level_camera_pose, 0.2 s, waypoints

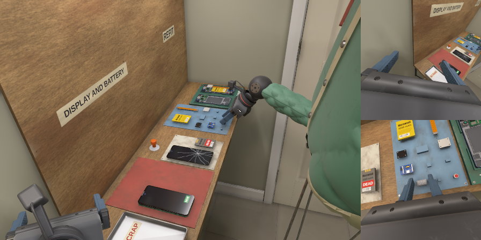R 144 645 978, -60 77 22, 34 0 94, 36. L -231 383 318, -41 38 83, 91 13 39, 110. Base. Camera 665, -3 55 84, 100 6 0
R536661495440577522534500594036 L442596329459538583591513539110 B500500500

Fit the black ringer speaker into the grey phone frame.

R536661495440577522534500594023
